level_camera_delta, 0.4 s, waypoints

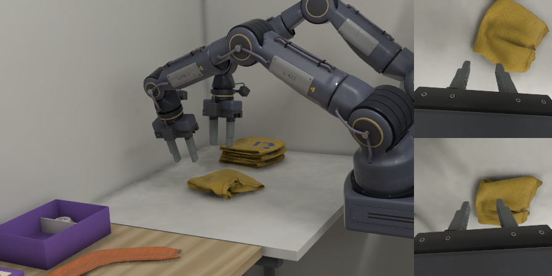R 17 473 1906, -7 99 -12, 74 -3 -67, 46. L -83 481 1795, 23 95 22, 87 -9 -48, 44. Base. Camera 1362, -1 23 97, 100 5 0

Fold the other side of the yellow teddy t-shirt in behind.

R494535503498525500500 L505529532509521501500
